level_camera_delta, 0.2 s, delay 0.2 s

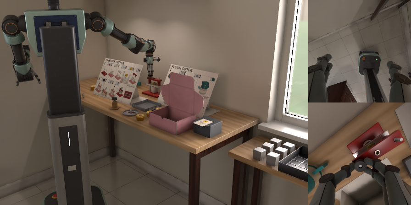R -43 646 2550, -1 100 0, 19 0 -98, 18, tips 0 -18 145, 12 18 146, -12 17 146. L -902 637 2329, 0 100 0, 95 0 31, 126, tips 0 75 145, 12 -74 147, -12 -74 147. Base. Camera 796, 0 32 95, 100 1 0

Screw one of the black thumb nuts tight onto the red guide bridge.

R500502500500514500507t500496500i500504500m500504500 L500500500 B500500500
